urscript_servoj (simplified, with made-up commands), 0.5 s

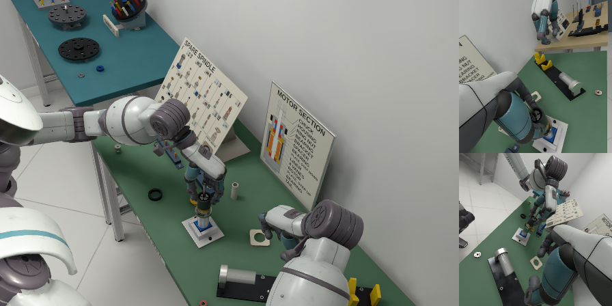R joints 75 55 -28 107 101 -92 -46, 640 -287 218, 0 1 -100, 4 100 1, 27, tips 24 25 133, 25 91 135, 9 54 93. L joints 75 33 -45 125 57 -84 27, 594 -21 160, -12 -13 -98, -72 70 0, 20, tips 22 -29 153, 23 -83 155, 9 -56 79. Torso joints 393. Base. Camera 162 -707 1143, 42 57 -70, 84 -54 7
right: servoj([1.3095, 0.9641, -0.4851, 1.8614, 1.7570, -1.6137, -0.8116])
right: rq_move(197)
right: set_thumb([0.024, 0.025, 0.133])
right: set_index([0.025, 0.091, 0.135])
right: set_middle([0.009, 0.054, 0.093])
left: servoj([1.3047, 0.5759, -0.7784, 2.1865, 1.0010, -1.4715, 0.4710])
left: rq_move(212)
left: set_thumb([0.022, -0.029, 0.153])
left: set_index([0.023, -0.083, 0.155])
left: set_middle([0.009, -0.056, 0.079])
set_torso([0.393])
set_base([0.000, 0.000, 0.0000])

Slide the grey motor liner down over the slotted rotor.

right: rq_move(196)
right: set_index([0.024, 0.091, 0.135])
left: rq_move(187)
left: set_thumb([0.022, -0.022, 0.153])
left: set_index([0.022, -0.091, 0.154])
left: set_middle([0.009, -0.056, 0.086])
set_base([0.000, 0.000, -0.0002])
